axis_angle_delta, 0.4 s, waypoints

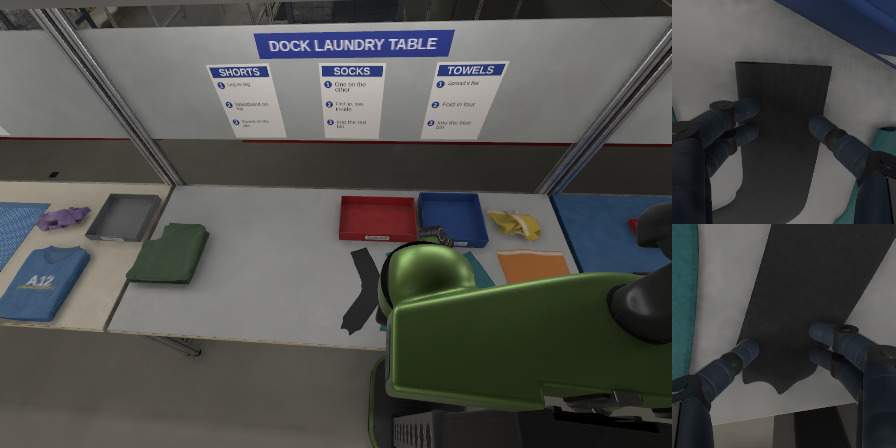R 272 25 31, 0 0 -100, -11 -99 0, 42, tips 0 -30 145, 12 29 147, -12 29 147. L 544 5 31, 0 0 -100, 38 -93 0, 42, tips 0 30 145, 12 -29 146, -12 -29 147. Base. Camera -110 317 1248, 55 10 -83, 11 -99 -5

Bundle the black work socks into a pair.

right position: -0.1 0.0 -1.4; rotation: 0.98 -0.17 -0.08 0.1; gripper: 4.2; thumb: 0.0 0.1 0.0; index: 0.0 0.0 0.0; middle: 0.0 0.0 0.0
left position: 0.0 -0.1 -1.5; rotation: -0.55 -0.83 0.09 0.1; gripper: 4.1; thumb: 0.0 0.0 0.0; index: 0.0 0.0 0.0; middle: 0.0 0.0 0.0
base: 0.0 0.0 0.0
